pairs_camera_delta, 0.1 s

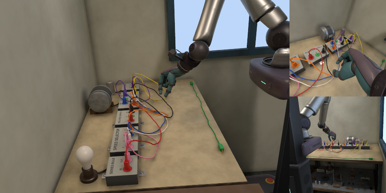R 81 -16 1131, -27 95 18, -52 -30 80, 11, tips 15 29 124, 15 66 126, 7 44 74, -10 40 66, -22 39 59. Base. Camera 580, -8 -91 -40

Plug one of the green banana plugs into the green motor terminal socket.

position x=+48 y=+20 z=-47 rotation rx=-2.0 ry=-11.7 rz=-4.7 grip=+1 thumb thumb_x=+0 thumb_y=+0 thumb_z=+0 index index_x=+0 index_y=+0 index_z=+0 middle middle_x=+0 middle_y=+0 middle_z=+0 little little_x=+0 little_y=+0 little_z=+0 | base forward=+0 left=+0 turn_left=+0.0
